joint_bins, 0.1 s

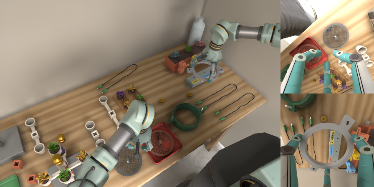R joints 107 20 -123 66 -89 87 -148, 617 -177 156, 0 0 -100, 94 -35 0, 136, tips 0 -78 147, 65 38 147, -65 37 147. L joints 80 65 -77 126 -130 117 113, 387 309 135, 0 -1 -100, -3 100 -1, 34, tips 0 25 146, 21 -13 146, -22 -13 147. Torso joints 367. Base. Camera 94 461 918, 54 -27 -80, -41 -91 3

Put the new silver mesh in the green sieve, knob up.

128 128 128 128 128 128 128 218 128 128 128 128 128 128 128 128 128 124 133 127 126 128 122 123 62 128 128 128 128 128 128 128 128 128 128 128 128 128
